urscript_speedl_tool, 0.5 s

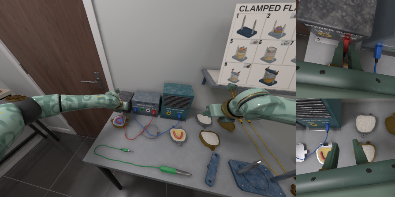R 294 352 323, -1 81 58, 100 -2 4, 32. L -169 497 506, 10 82 56, 98 1 -19, 12. Base. Camera 556, 0 63 78, 100 0 0

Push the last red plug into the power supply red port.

speedl(in_tool([0.000, 0.000, 0.001, 0.00, 0.00, 0.00]), a=5) # right
rq_move(181) # right
speedl(in_tool([-0.019, 0.000, -0.014, 0.01, -0.01, 0.01]), a=5) # left
rq_move(181) # left
set_base([0.001, 0.000, -0.005])
